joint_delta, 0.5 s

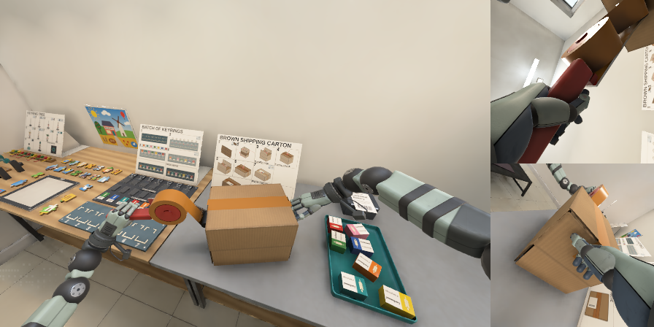R joints 114 21 60 66 33 -59 -113, 555 -52 135, -2 11 -99, -15 98 11, 0, tips 54 80 67, 19 68 88, 4 70 94, -11 66 88. L joints 139 132 36 103 -24 -47 -148, 410 489 187, 99 6 13, 7 59 -80, 0, tips 48 -50 88, 17 -29 91, 3 -21 66, -6 -16 63. Torso joints 612. Base. Head 17 32. Camera 139 29 587, 81 25 -53, 30 -95 0

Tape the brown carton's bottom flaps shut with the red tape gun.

R504491496502501500498500t500500500i500500500m502504499r500500500 L510504465496473502502500t495487492i500502498m501501494r501501494 B500500500
